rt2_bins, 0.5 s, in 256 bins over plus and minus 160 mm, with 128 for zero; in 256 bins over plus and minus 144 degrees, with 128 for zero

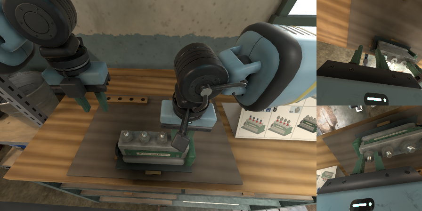R 374 -47 145, 0 0 -100, 3 100 0, 27. L 418 185 209, 1 1 -100, 9 -100 -1, 38. Base. Head 3 48. Camera 195 4 472, 67 4 -74, 6 -100 0

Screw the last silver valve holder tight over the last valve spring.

0 128 128 128 128 128 75 255 128 128 128 128 128 128 168 128 128 128 128 128
